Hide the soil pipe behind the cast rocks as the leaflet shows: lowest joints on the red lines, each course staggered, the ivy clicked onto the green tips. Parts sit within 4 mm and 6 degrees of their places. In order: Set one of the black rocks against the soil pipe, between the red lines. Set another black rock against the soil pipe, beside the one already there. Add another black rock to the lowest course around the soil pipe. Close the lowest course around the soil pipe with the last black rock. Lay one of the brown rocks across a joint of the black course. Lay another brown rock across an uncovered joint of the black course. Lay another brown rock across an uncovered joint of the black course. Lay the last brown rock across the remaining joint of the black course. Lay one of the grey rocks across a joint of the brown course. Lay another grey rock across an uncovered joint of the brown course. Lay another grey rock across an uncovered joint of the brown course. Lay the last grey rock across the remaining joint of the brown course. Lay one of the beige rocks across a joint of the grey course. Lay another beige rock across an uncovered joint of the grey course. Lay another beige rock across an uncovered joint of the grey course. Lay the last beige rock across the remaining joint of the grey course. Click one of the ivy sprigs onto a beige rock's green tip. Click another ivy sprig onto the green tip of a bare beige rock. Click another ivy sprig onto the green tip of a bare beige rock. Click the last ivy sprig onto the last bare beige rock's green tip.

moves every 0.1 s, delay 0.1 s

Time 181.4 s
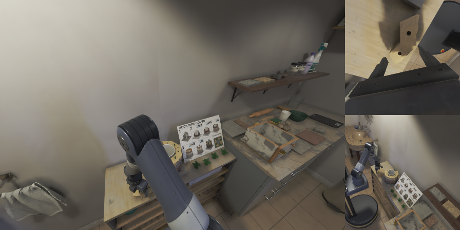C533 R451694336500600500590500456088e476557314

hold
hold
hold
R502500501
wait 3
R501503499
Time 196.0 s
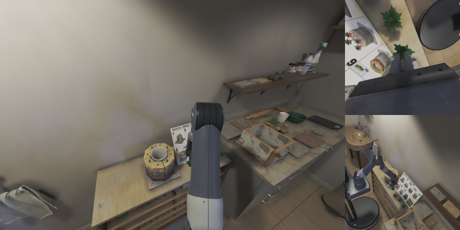C533 R532678379500600501520500402012e529553330

R472444494499503500500
R462450493500504501500
R454455491500505501500
R448461489500505501500
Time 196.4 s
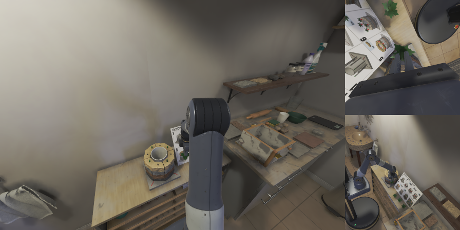C533 R518654377500600501515500401012e523542313

R444474489499505500500
R439485488499505501500
R435493488500505501500
R437498488500505501500
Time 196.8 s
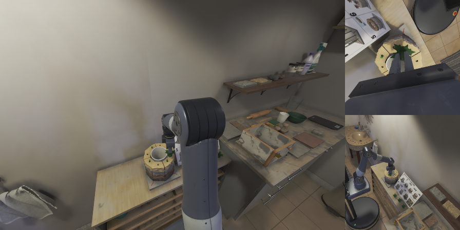C533 R493644371501600500508500400012e515538304

R439500488
R446500490500501501500
R462500493500501501500
R478501495
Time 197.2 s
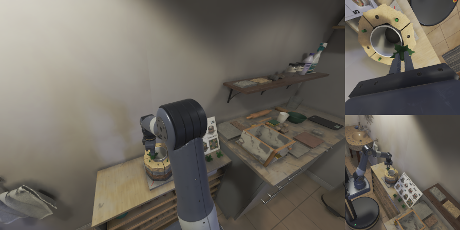C533 R468644367501600500504500400012e506539304

R490502498
hold
R501501500
R501501500
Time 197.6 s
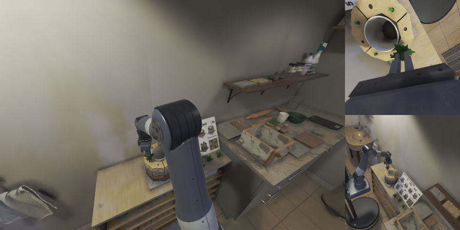C533 R464644366500600500503500400012e503540305

hold
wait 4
R502500499
hold
hold
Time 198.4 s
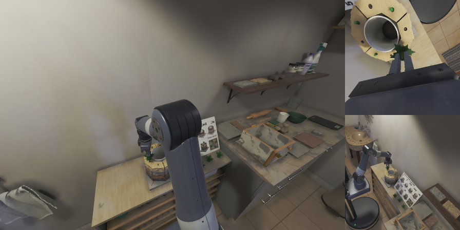C533 R464645366500600500503500400012e503540305

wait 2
R501501499
R501503498
R501505499
R501505499
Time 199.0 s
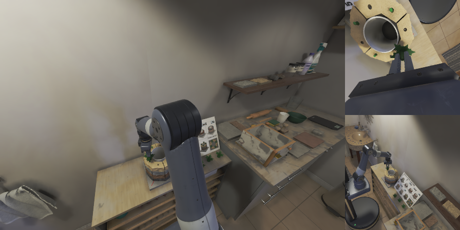C533 R464646365500600500503500400012e503540305

R501505499
R501505500
R501505500
R501505500
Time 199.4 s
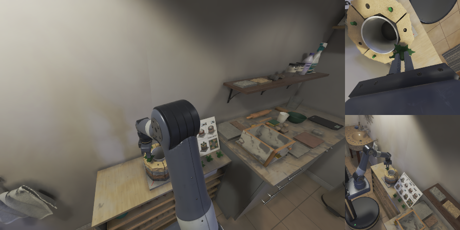C533 R464648365500600500503500400012e502541306

R501505499
R501505499
R501505499
R501505499
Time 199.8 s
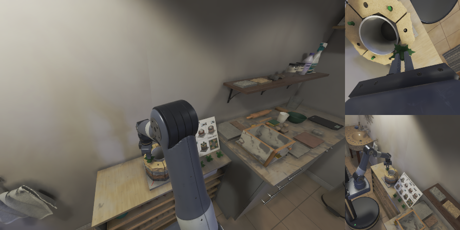C533 R464651365500600500503500400012e501541307

R501505499
hold
hold
R501501499
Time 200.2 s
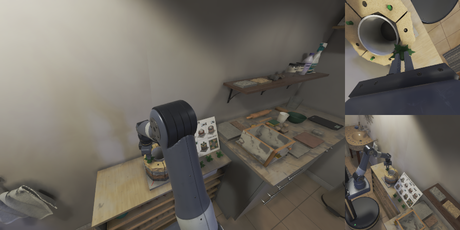C533 R464652366500600500503500400012e501542308

R500498499
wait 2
R500498500500500500518
hold
R501499499
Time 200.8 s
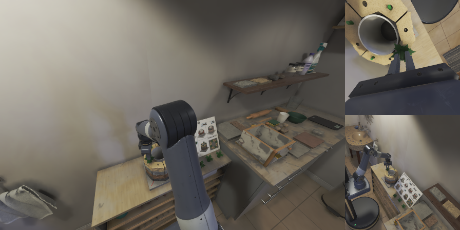C533 R464651366500600500503500400021e501542308

hold
hold
hold
R501490500
R501481500
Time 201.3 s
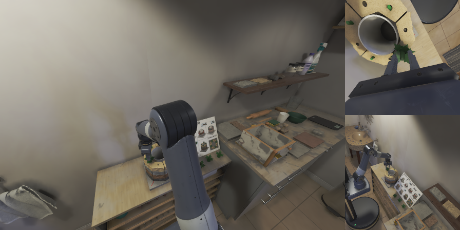C533 R464651366500600500503500400030e501542308

R501479499
R502482500500501500500
R510489502500505500500
R521497504500510500500
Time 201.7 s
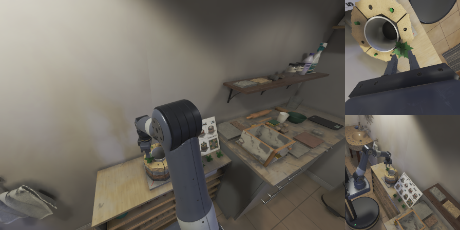C533 R464643366500600500503500400030e503540304

R537500507499518500500
R551500511500525500500
R559499512500528500500
R562499513500529500500
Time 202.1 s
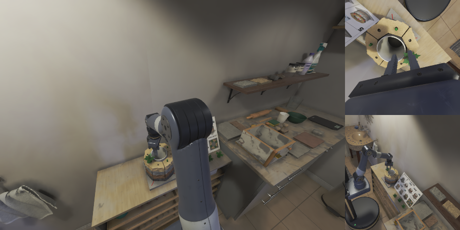C533 R479643369500600500477500403030e509538304

R566500514500530500500
R565501514500530500500
R565504514500530499500
R564508514500528499500
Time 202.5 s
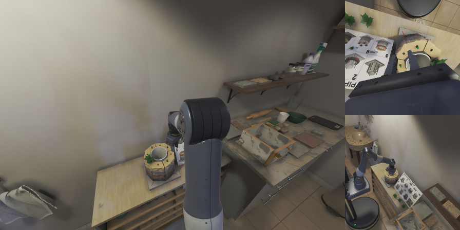C533 R507643375499600499437499423030e519538305

R563518514501524499500
R558529512501518499500
R552538511500511499500
R547544511500505500500
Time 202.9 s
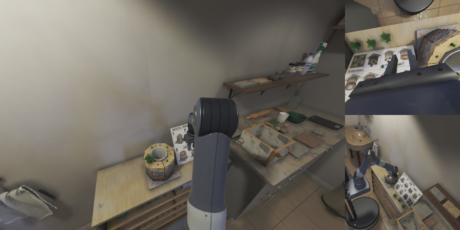C533 R534651381500600500413500450030e528541313

R541551510
R534556508501500499500
R519553504
R508547502
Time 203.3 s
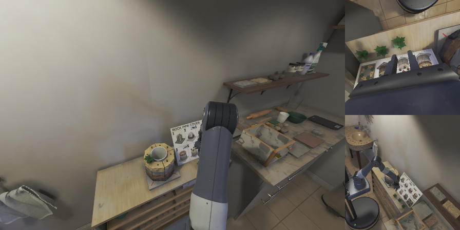C533 R552672385499600500411499455030e538552328

R502533501
R500520500
R499509499
R499504499
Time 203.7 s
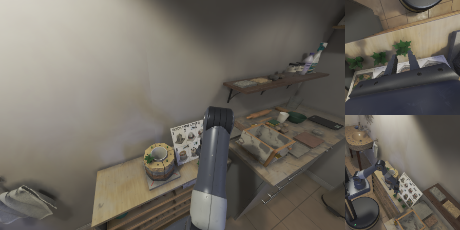C533 R554688386500600500411500455030e542561336

hold
hold
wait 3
R499499499
hold
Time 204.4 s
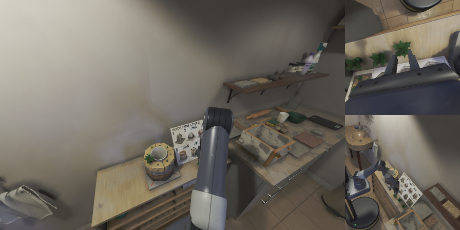C533 R554689386500600500411500454030e542562337

hold
hold
R500505499
R500510499
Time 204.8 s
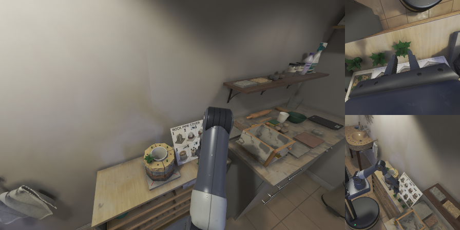C533 R554689386500600500411500454030e541561336

R500514500
R500515500
R500512499
R500507499
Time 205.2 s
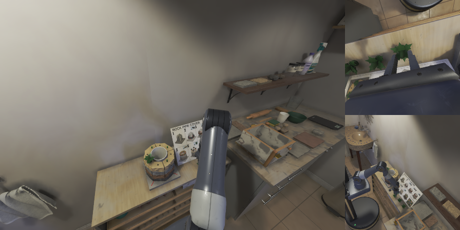C533 R554695386500600500411500454030e542565339

R500503499
hold
hold
R500499499500500500470
hold
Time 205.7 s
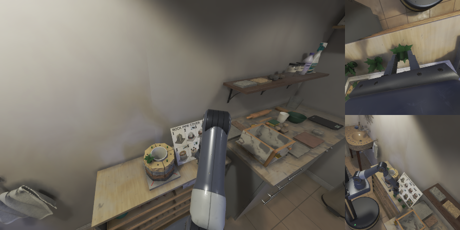C533 R554697386500600500411500454030e543567340

hold
hold
hold
hold
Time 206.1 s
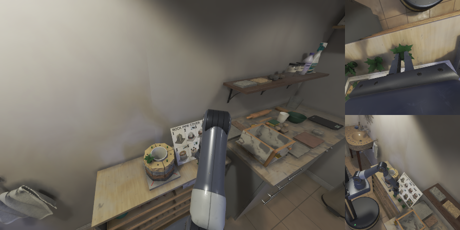C533 R554697386500600500411500454012e543566340

R500498500
R500490500
R500479499
R497462499
R493448500500498500500
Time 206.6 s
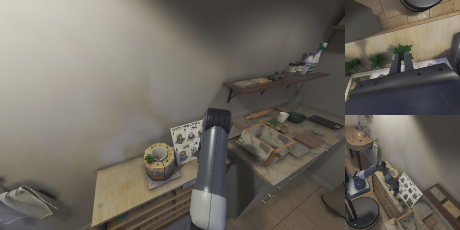C533 R554690385500600500411500454012e542564338

R481443501500495500500
R469444501499493500500
R460447502499491500500
R454450504500490500500
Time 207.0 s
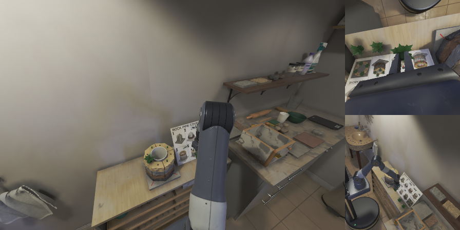C533 R544666386500600500415500447012e535551326

R449455504500489501500
R447461504500488501500
R443472505500488500500
R438483505499487500500
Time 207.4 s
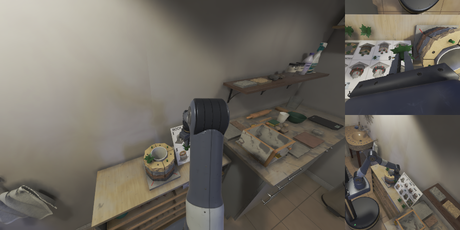C533 R521647388500600501425501433012e524543317

R436492505499486501500
R436498505500487501500
R434500506500489501500
R434499506500491501500
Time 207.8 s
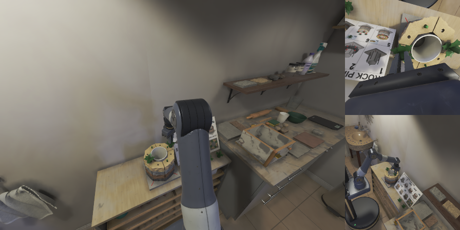C533 R493644391501600500440500420012e513544318

R439500505500494501500
R446500504
R462499503
R476499502
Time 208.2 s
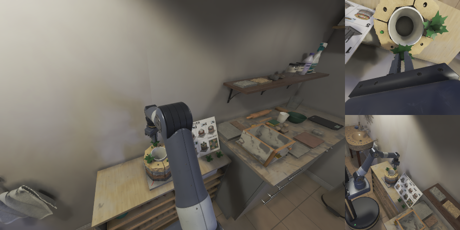C533 R468644393500600499446500416012e502550322

R490500500
R498502499
hold
hold
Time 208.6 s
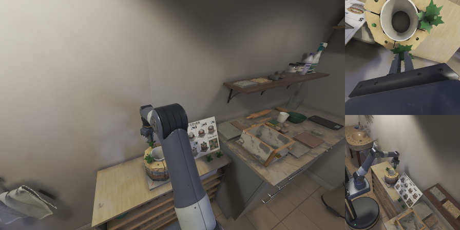C533 R463644393500600500446500416012e498552323

hold
hold
hold
R502499499
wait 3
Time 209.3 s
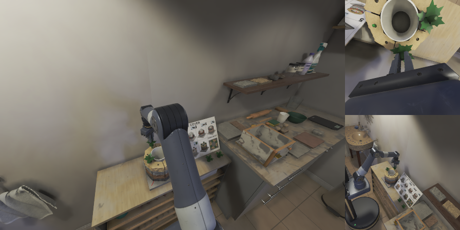C533 R464644393500600500446500416012e499552323

R502500499
R502502499
R502503499
R501504499
R501505500
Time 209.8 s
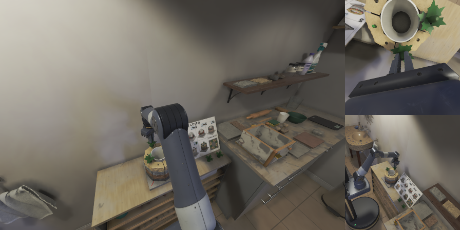C533 R464646393500600500446500416012e499552323

R501505499
R501505499
R501505499
R501505499
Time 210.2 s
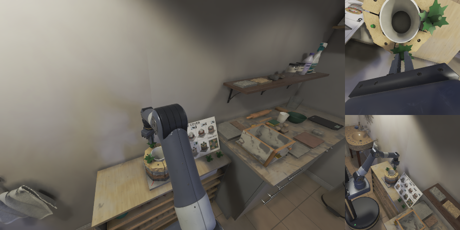C533 R464648393500600500446500416012e498553324

R501507499
R502508499
R502505499
R502505499
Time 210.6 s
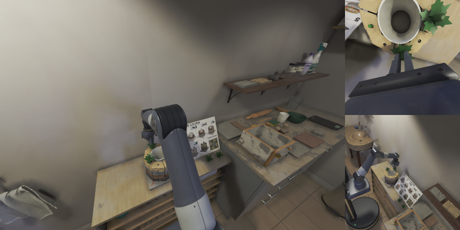C533 R464651393499600500446499416012e498553325

R502504499
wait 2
R502500499
R502499499
hold
R502498499
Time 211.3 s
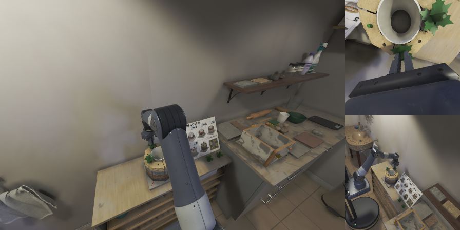C533 R464651393500600500446500416012e498554325

hold
hold
R502499499500500500518
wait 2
R500500500
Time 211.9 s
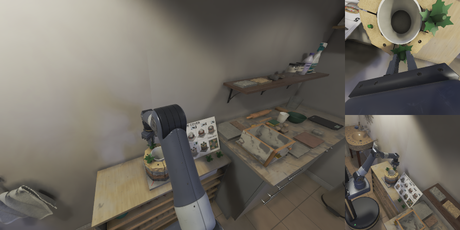C533 R464651393500600500446500416027e498553325

hold
hold
hold
R501489499
R501479499
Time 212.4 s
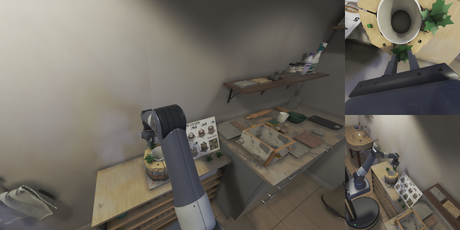C533 R463652393500600500446500416030e498554325

R501477499
R503481499500501500500
R511489500500504500500
R522496501500507500500
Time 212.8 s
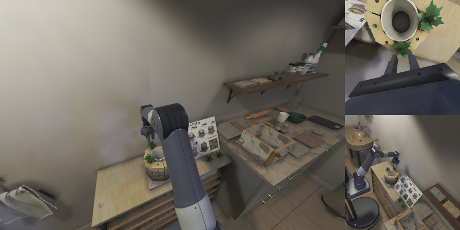C533 R464643393500600500445500416030e499551323

R539499501500513500500
R554500501500518500500
R563500502500520500500
R567500503500520500500
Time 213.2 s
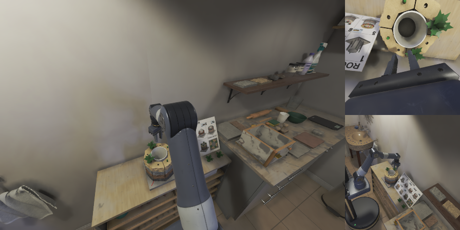C533 R480642394500600500431500428030e506548321

R568499503500521500500
R567500503500521499500
R568500503500521499500
R566500503500520500500
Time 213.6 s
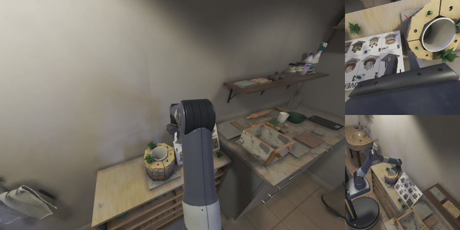C533 R509642396499600500411500454030e518546320

R568502503500521500500
R568506503500520499500
R564516503500516499500
R560527503500511499500
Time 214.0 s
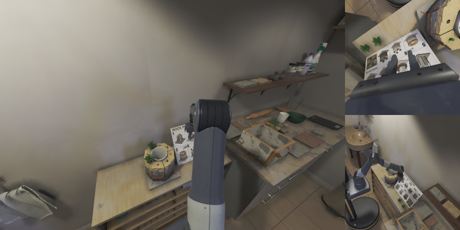C533 R538644397499600500401499483030e530547322

R557537503500506499500
R551544502500503499500
R543552502
R534555502
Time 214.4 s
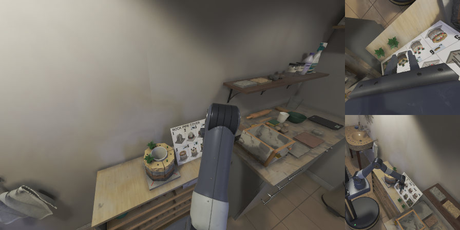C533 R563659399500600499400500495030e542555330

R522556501
R509548501
R501534500
R499520500
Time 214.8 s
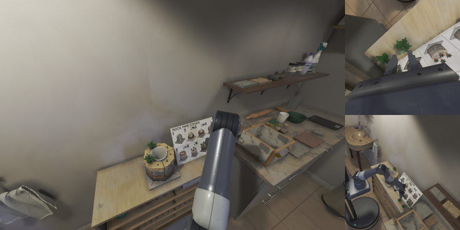C533 R574683399500600499400500495030e551569339

R499509499
R499504499
hold
hold
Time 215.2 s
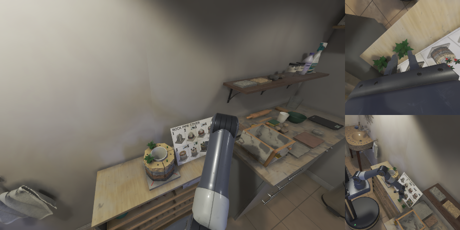C533 R574689399500600500400500495030e552572341

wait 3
R499499500
R498499500
hold
hold
